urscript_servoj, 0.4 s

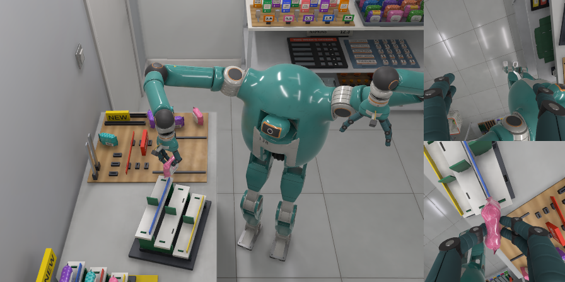R joints 88 86 -68 104 104 -94 140, 430 -349 260, 0 0 -100, -19 -98 0, 15, tips 0 -15 145, 12 16 147, -12 18 146. L joints 169 90 -118 101 -45 116 -47, 279 324 522, 0 0 -100, 0 -100 0, 126, tips 0 75 145, 12 -74 147, -12 -74 147. Torso joints 484. Base. Camera 1383 233 1543, -63 -27 -73, -37 93 -1
servoj([1.5412, 1.4964, -1.1787, 1.8086, 1.8100, -1.6430, 2.4410]) # right
rq_move(224) # right
set_thumb([0.000, -0.015, 0.145]) # right
set_index([0.012, 0.016, 0.147]) # right
set_middle([-0.012, 0.018, 0.146]) # right
servoj([2.9576, 1.5749, -2.0627, 1.7600, -0.7849, 2.0182, -0.8253]) # left
rq_move(0) # left
set_thumb([0.000, 0.075, 0.145]) # left
set_index([0.012, -0.074, 0.147]) # left
set_middle([-0.012, -0.074, 0.147]) # left
set_torso([0.484])
set_base([0.000, 0.000, 0.0000])

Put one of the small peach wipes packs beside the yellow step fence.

servoj([1.5419, 1.2042, -1.1937, 1.6876, 1.7107, -1.6134, 2.3305]) # right
rq_move(253) # right
set_thumb([0.000, -0.013, 0.144]) # right
set_index([0.012, 0.015, 0.146]) # right
set_middle([-0.012, 0.016, 0.146]) # right
servoj([2.9577, 1.5752, -2.0625, 1.7600, -0.7839, 2.0176, -0.8249]) # left
set_base([0.000, 0.000, -0.0002])
